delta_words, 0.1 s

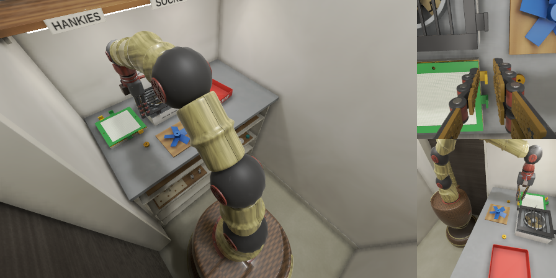R -305 574 588, 0 100 0, 66 0 -76, 20. Base. Camera 1512, 0 80 60, 100 0 0

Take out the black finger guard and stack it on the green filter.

R right 35 up 9 away 30 tipaway 0 B500500500
